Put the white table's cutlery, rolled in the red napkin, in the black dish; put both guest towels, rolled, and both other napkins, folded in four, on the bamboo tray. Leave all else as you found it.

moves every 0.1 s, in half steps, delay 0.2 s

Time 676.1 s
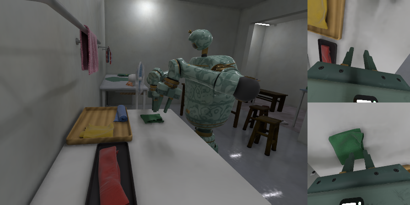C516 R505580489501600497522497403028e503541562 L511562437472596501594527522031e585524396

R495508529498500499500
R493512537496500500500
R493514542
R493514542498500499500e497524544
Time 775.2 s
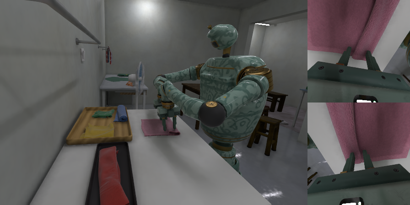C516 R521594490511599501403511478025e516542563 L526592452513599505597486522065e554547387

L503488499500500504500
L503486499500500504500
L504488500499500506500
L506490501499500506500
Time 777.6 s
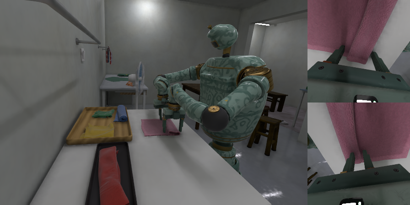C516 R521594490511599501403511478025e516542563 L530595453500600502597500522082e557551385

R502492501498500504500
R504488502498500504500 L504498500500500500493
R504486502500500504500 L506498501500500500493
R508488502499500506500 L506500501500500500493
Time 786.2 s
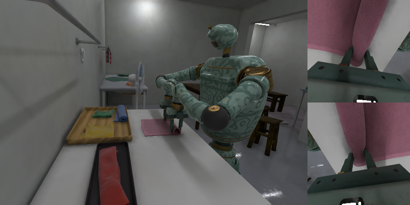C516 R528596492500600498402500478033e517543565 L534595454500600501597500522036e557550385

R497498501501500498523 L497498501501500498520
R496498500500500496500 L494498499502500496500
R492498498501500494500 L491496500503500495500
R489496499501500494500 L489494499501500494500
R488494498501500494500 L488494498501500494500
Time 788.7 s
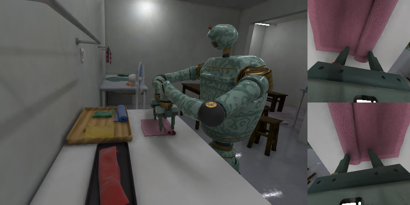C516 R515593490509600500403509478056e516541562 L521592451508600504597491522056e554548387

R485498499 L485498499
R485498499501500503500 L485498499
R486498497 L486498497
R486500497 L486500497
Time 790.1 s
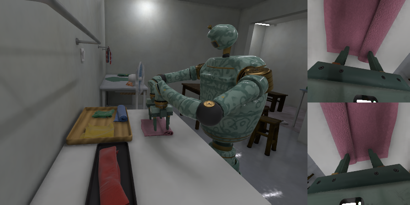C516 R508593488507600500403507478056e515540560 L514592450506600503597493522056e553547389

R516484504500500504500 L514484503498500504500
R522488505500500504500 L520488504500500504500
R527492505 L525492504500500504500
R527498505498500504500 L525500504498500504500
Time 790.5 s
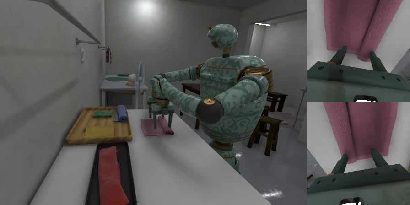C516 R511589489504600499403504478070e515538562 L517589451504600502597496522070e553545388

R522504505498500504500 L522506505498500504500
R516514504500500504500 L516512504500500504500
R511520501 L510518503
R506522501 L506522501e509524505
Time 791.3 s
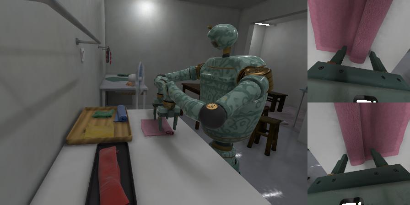C516 R517595491501600499403500478070e517542564 L522594452500600502597500522070e556550387

hold
hold
hold
R500500500499500502497 L500500500500500500497
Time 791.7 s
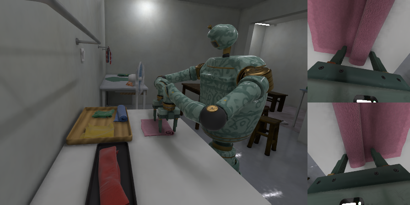C516 R517596491501600499403500478070e517544564 L523595452500600502598500522070e556551387

R502498501
R502498501500500500497 L502498501499500502497
L502498501
R501500498500500500497 L500498500500500500497
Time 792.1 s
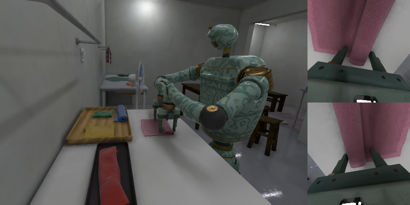C516 R517596491500600498403500478064e517544564 L523595452499600502598500522064e556551387

hold
R502500501500500500497 L502500501500500500497
L502500501
R502498501500500500497 L502500501500500500497
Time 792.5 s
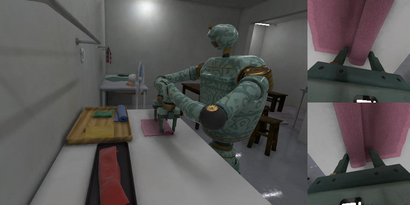C516 R517596491500600498403500478058e517544564 L523595452499600502598500522058e556551387

hold
R500498500500500500497 L500498500500500500497
R500500500
R500500500500500500497 L500498500500500500497
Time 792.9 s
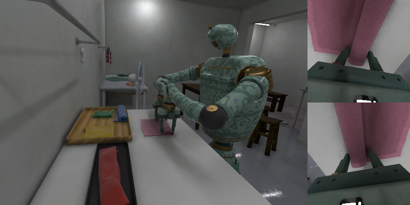C516 R517596491500600498403500478052e517544564 L523595452500600502598500522052e556551387

hold
R503498499500500500497 L503500499500500500497
hold
R500500500500500500497 L500500500500500500497
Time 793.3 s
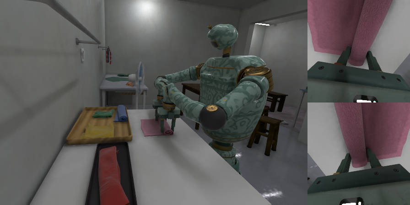C516 R517596491501600498403500478046e517544564 L523595452500600502598500522046e556550387

hold
R500500500500500500497 L500498500500500500497
hold
R502498501500500500497 L502500501500500500497
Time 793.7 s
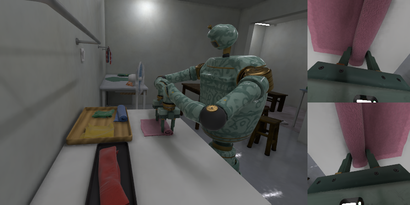C516 R517596491501600498403500478040e517544564 L522595452500600502598500522040e556550387

L502500501
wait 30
R503500499 L503500499
R504500500
L504498502
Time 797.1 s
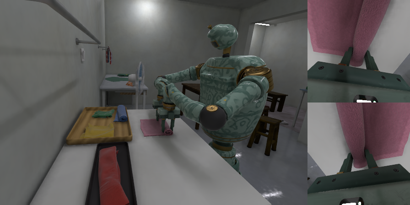C516 R517596491501600498403500478037e517544564 L523595452500600502598500522038e556551387

L504498502
R502498501
R504498502 L503500499
R504500500
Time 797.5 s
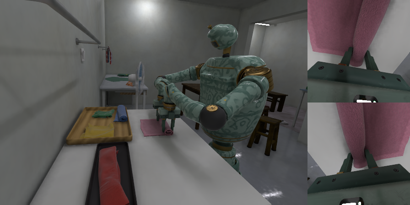C516 R517596491501600498403500478037e517544564 L523595452500600502598500522037e556550387

hold
L504498502
R504498502
hold
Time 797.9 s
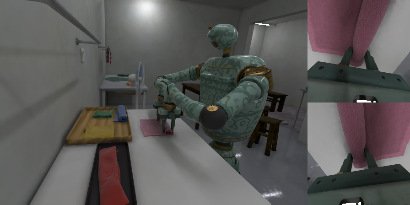C516 R518596491501600498403500478037e517544564 L523595452500600502598500522037e556550387

L503500499
R503500499
L503500499
hold
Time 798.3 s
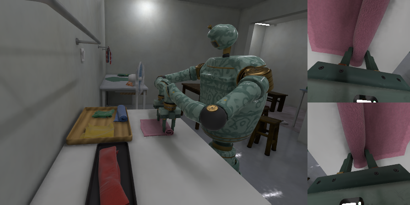C516 R518596491501600498402500478037e517544565 L524595452500600502598500522037e556550387

R502498501
hold
L502498501
hold
R500498500500500500521 L500498500500500500521
R498498499501500498500 L496498500501500498500
R494496499502500496500 L494496499500500496500
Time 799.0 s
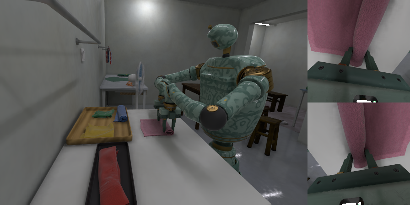C516 R518596491501600498403500478037e517543565 L524595452500600502598500522037e556550387

R489494499501500494500 L491494500501500494500
R488494498501500494500 L489494499501500494500
R488494498500500496500 L488492498502500496500
R488492498500500496500 L488492498502500496500
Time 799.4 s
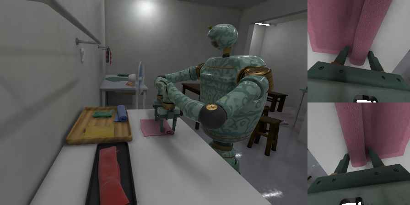C516 R517595491504600499403504478058e517543564 L522595452503600502597496522058e555549388

R488490498 L488490498
R488490498 L488490498499500497500
R488490498 L489492496
R488492498 L489492496
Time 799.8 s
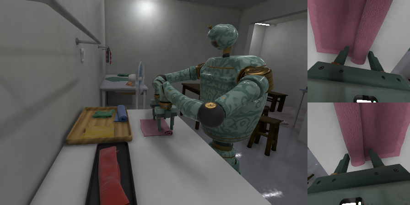C516 R514593490507600500403507478058e516541563 L519593452506600503597493522058e553547388

R486492497 L486492497
R486494497 L486494497
R486494497 L486496497
R486496497 L486496497
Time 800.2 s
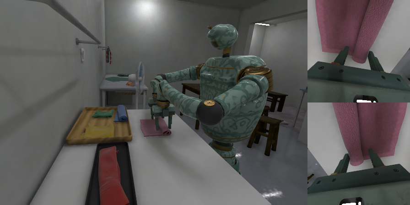C516 R511592489507600500403507478058e515540562 L516591451507600503597493522058e552546389

R486498497 L486496497
R488498498 L488498498
R490498497 L489498499
R495498497 L494498499
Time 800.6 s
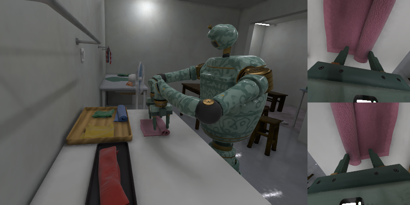C516 R507591489507600500403507478058e515540561 L513591450507600503597493522059e552546390

R498500499
hold
hold
hold
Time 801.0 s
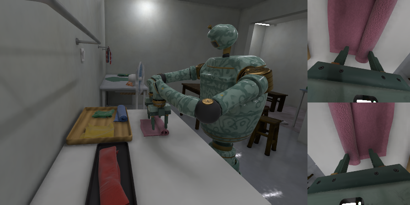C516 R506591488507600499403507478058e515540560 L512591450507600503597493522059e551545390

R497498501 L496500498
R494498499 L492500498
R489498499 L489500499e499508506
R486500497 L486498497
R483500498 L484500496
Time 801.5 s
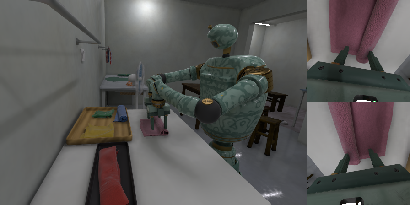C516 R505591488507600500403507478058e515540560 L510591450507600503597493522059e551546391

R483498498 L483500498
R483498498 L485500499
R484500496 L486498497
R484500496 L484500496
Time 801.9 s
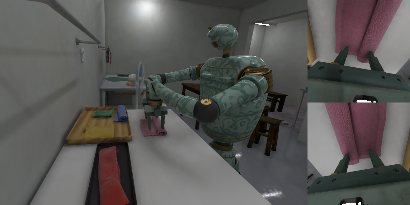C516 R501591487507600499403507478058e514540558 L507591449507600503597493522058e550546393

R486500497 L484500496
R488500498 L488500498
R492500498 L492498498
R496500500
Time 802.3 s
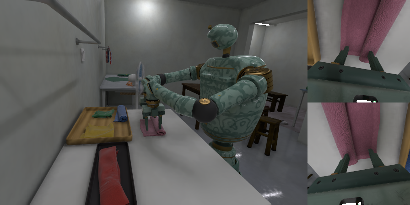C516 R497591487507600499403507478058e514540557 L503591448507600503597493522059e549546394

L500500500
hold
hold
R502492501500500500512 L500498500
R502486501
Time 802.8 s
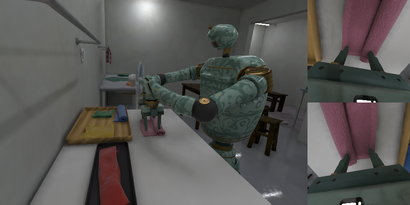C516 R497591486507600499403507478058e514540556 L503591448507600503597493522059e549546394

R506482501501500503500
R510482503500500504500
R518486505499500506500
R525490504499500506500
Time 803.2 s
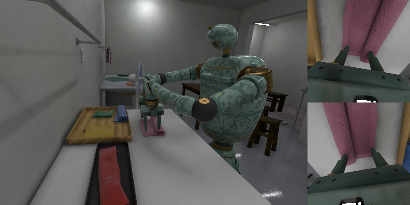C516 R498589487506600500403505478070e514537557 L503591448507600503597493522059e549546395

R527496505499500506500e504506514
R525502504
R520508504498500504500
R516514504
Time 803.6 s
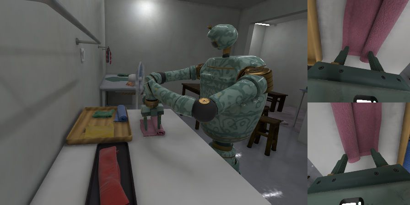C516 R502587488501600499403501478070e514538560 L503591448507600503597493522059e549546394

R512518502
R506522501
R504524500
R502522501
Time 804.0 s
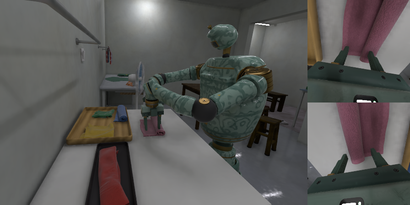C516 R505591489500600498403499478070e516541562 L503591448507600503597493522059e549546394

R502518501
R500512500501500498500
R500506500
hold
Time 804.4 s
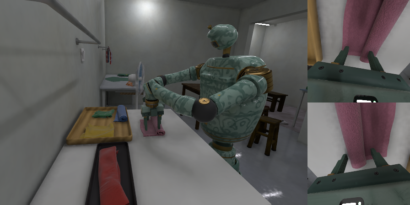C516 R506595489500600498403500478070e516543562 L503591448507600503597493522059e549546394

hold
hold
R503498499500500500497
hold
R500500500499500502497
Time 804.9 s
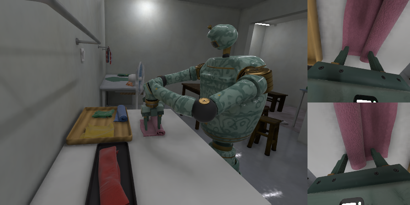C516 R506596489501600498403500478070e516543561 L503591448507600503597493522059e549546394

R500500500
R502498501500500500497
hold
R500500500500500500497
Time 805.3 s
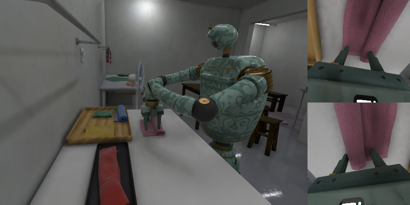C516 R506596489500600498403500478061e516544562 L503591448507600503597493522059e549546394

hold
R502500501500500500497
hold
R502498501500500500497
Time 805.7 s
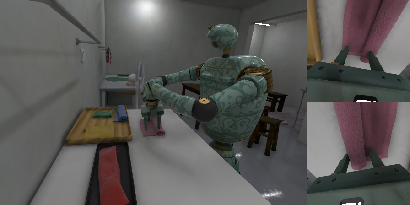C516 R506596489500600498403500478055e516544562 L503591448507600503597493522059e549546394

R501498498
R501498498500500500497
hold
R500500500500500500497
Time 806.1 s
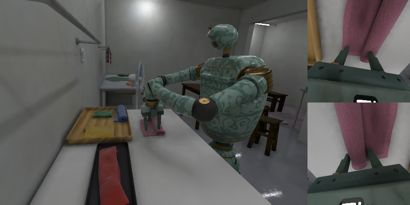C516 R506596489500600498403500478050e516544562 L503591448507600503597493522059e549546394

hold
hold
R502498501
hold
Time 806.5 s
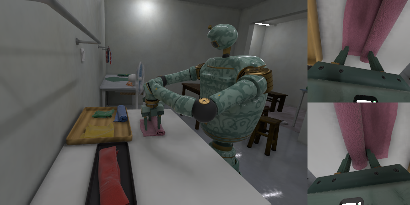C516 R506596489501600498403500478047e516544561 L503591448507600503597493522059e549546394

hold
R502500501500500500497
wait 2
R503498499
hold
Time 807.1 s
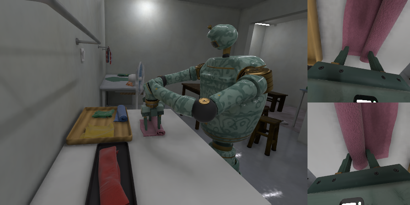C516 R506596489501600498403500478044e516544562 L503591448507600503597493522059e549546394

hold
R502500501
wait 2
L502492501499500502512
L502486501
L506482501501500503500
L512482502500500504500
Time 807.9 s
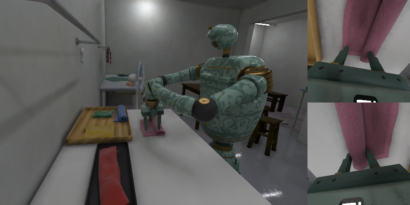C516 R506596489501600498403500478044e516544562 L503590448506600503597494522071e549545394

L520486504499500506500
L525492504
L527498505500500504500
L527500505499500506500
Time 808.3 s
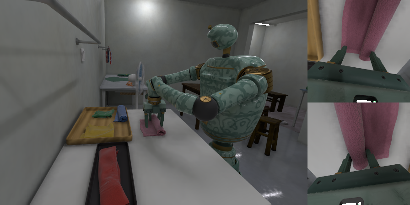C516 R506596489501600498403500478044e516544562 L506587448502600502597497522071e550544391

L524506506
L518514505499500502500
L514520503
L508522502e510524503
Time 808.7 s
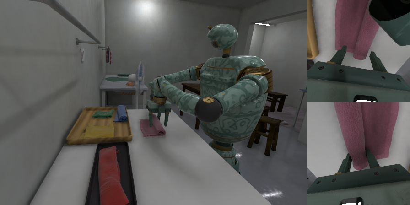C516 R506596489501600498403500478044e516544562 L511588450499600502597501522071e552545389

L504522500
L502524501
L500520500501500498500
L500512500
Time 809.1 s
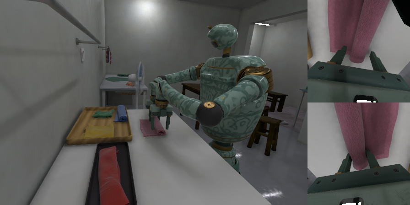C516 R506596489501600498403500478044e516543562 L512593450499600501597501522071e554550390

hold
L502502501
hold
hold
